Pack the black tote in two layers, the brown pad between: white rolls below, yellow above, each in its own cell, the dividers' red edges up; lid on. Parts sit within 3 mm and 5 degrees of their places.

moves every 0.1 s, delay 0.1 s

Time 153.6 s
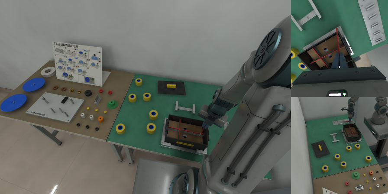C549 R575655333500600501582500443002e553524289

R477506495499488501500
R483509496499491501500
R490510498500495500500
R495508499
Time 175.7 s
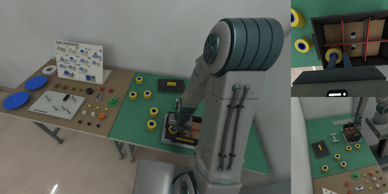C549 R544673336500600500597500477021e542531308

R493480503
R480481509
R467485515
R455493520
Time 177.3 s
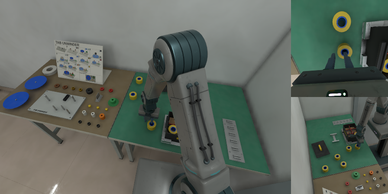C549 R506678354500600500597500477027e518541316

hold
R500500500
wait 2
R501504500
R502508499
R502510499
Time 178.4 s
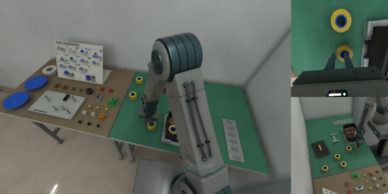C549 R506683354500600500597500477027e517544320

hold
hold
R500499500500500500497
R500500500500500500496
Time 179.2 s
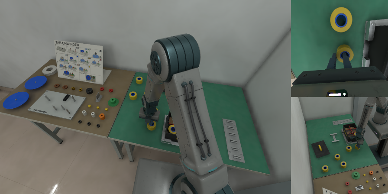C549 R506685353500600500597500477020e517545321

hold
hold
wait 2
R500490500500500500496
R500479500500500500509
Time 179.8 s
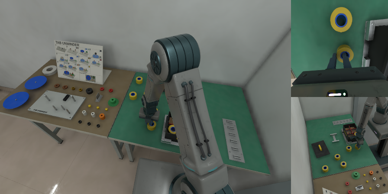C549 R506685354500600500597500477019e517545321

R501468499
R504460499
R514454496
R526453491
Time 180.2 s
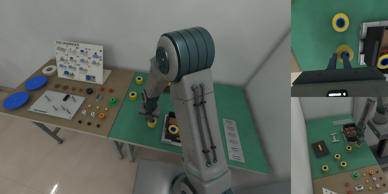C549 R507672353500600500597500477019e520537311

R540462486
R549474483
R555485481
R557492480
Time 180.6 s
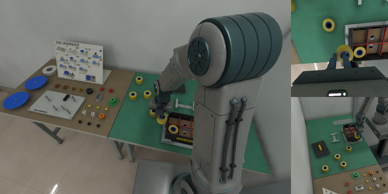C549 R522656348499600501597501477019e532526296

R557496479
R555497480499500499500
R552498482
R547500484
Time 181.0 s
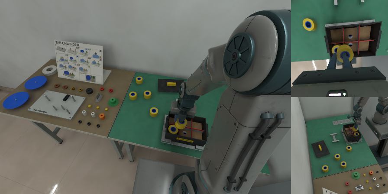C549 R546653339499600500597501477019e542523288

R540503486
R533505488
R526507490
R520509493
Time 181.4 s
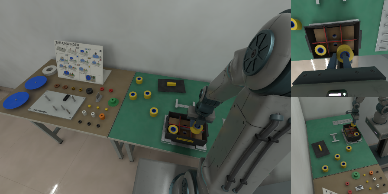C549 R564654333499600500597500477019e547523287

R512509496
R505508498
hold
R500501500
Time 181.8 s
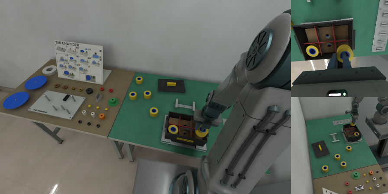C549 R570658330500600499597500477019e550524290

hold
hold
hold
R500506500
R500512499
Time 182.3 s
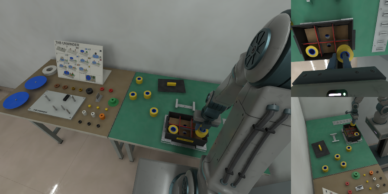C549 R570658330500600500597500477019e550524290

R500517500
R500520500
R500520500
R500518500
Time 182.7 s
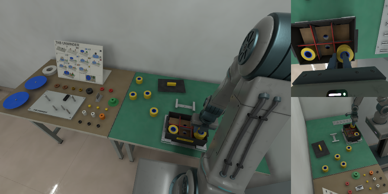C549 R570666330500600499597500477019e552527297

R500514500501500500500
R500511500
R500508500
R500506500
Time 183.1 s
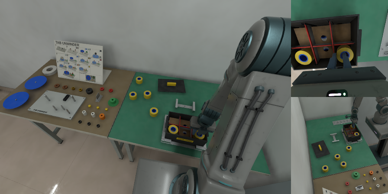C549 R570672330500600500597500478019e556530304

hold
R500501500500500500509
hold
hold
hold
R500500500
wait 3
R500500500500500500510
R500501500500500500503
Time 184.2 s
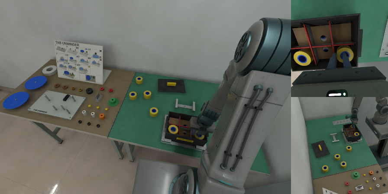C549 R570673330500600500597500478019e556531305

R500502500
R500502500
hold
R500502499
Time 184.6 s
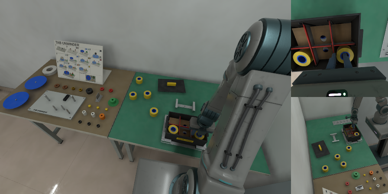C549 R570674330500600500597500478022e557532306

R500500499
R500495499
R500489501500500500505
R498482502
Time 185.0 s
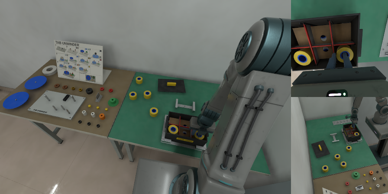C549 R570672330500600500597500478022e556531305

R492479507
R482477516
R471480526
R461487535
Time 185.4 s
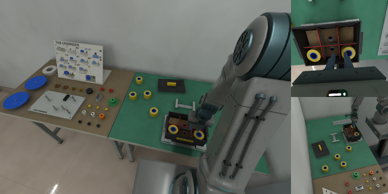C549 R564663335500600500597500477027e550527298

R455494540
R453500542
R453504542
R453506542
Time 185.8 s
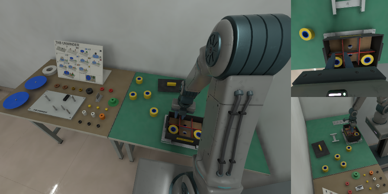C549 R545661352500600500597500477027e540529303

R455508540
R459512536
R466516531
R473521524
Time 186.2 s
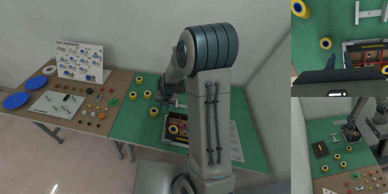C549 R527665369500600500597500477027e530536314

R481523517
R489523510
R495520506
R498515502500500500500
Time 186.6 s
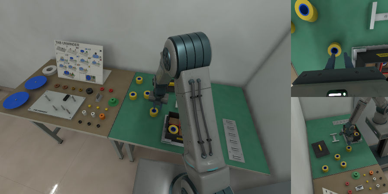C549 R520675376500600500597500477027e524545323

R499509501
hold
R500501500
hold
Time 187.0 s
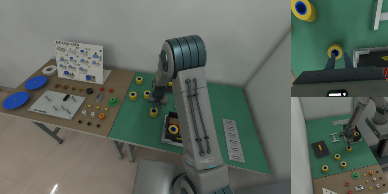C549 R519679376500600500597500477027e523548326

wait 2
R501504499
R501508499500500501500
R501510499
R501509500
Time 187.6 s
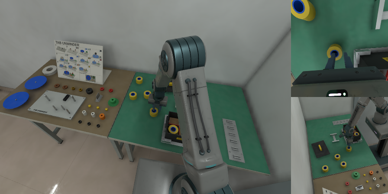C549 R519681376500600500597500477027e524549327

R500509500
R500508500
hold
R500501500
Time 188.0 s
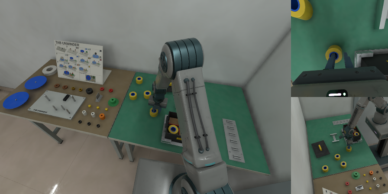C549 R519685376500600500597500477027e524551329

R500500500500500500497
R500500500500500500496
hold
R500500500500500500497
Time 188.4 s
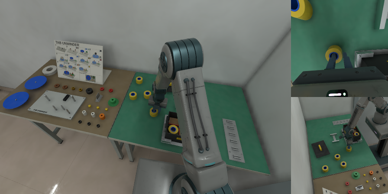C549 R519685376500600500597500477023e524552330

hold
R500500500500500500497
hold
hold
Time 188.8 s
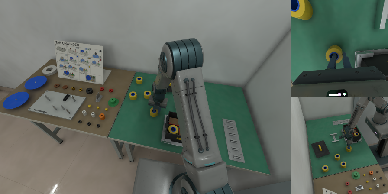C549 R519685376500600500597500477019e524552330

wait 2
R500491500500500500496
R500480500500500500509
R501469499
R502462498
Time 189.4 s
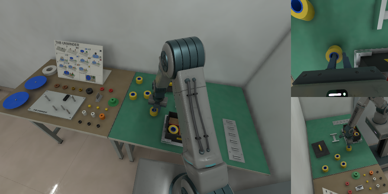C549 R519681376500600500597500477019e524549327

R506454494
R512450488
R522456477
R531466469
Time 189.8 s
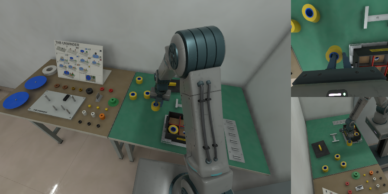C549 R522662373500600500597500477019e528538315

R537479463
R539490459500500499500
R540498459
R539501460
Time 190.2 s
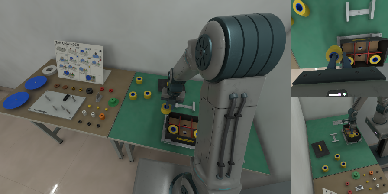C549 R537652358500600501597500477019e536527299

R536503463
R531504467
R527505472
R523507477
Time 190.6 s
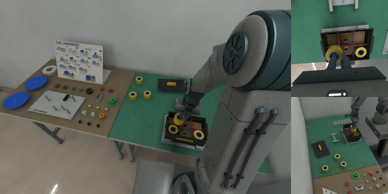C549 R552653342500600501597500477019e542524290

R518508482
R513509486
R508508491
R504507496
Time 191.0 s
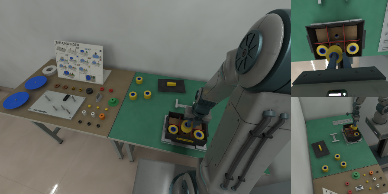C549 R560656333500600500597500477019e545523289

R502504499
hold
hold
hold
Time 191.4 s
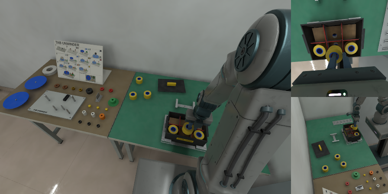C549 R561658332500600500597500477019e546524290

hold
R500505500
R500512500
R500518501
R500520501
